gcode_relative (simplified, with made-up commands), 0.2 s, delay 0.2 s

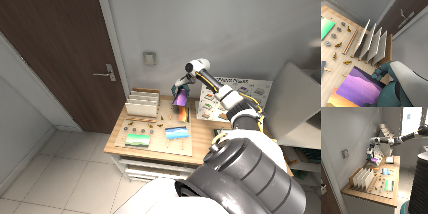R 430 -546 184, -13 -7 -99, 88 45 -15, 61, tips 15 9 124, 24 83 125, 6 87 126, -10 41 58, -21 41 53. Base. Head -40 46. Camera 54 -59 707, 53 -44 -73, -64 -77 0

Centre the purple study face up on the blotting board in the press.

G91 G1 X-0.4 Y0.0 Z0.2 A0.0 B0.0 C0.0 S45.7
M100 (base) -1.9 21.3 -6.9
